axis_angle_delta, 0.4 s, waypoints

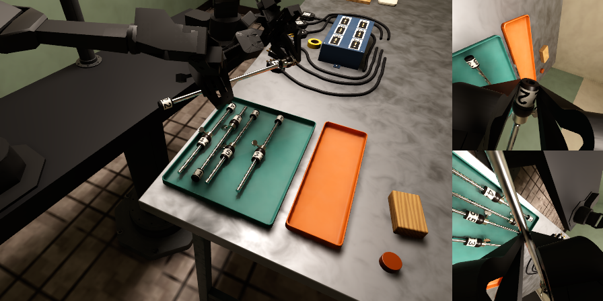R 402 -74 195, -28 55 -79, -79 34 51, 9. L 499 139 201, 72 -33 -62, 54 -29 79, 22. Camera 754 -538 587, -39 58 -72, 82 57 2

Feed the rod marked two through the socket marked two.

right position: 0.2 0.2 0.0; rotation: 0.25 -0.60 -0.76 0.1; gripper: 0.0
left rotation: 0.61 0.73 0.31 0.1; gripper: 1.2
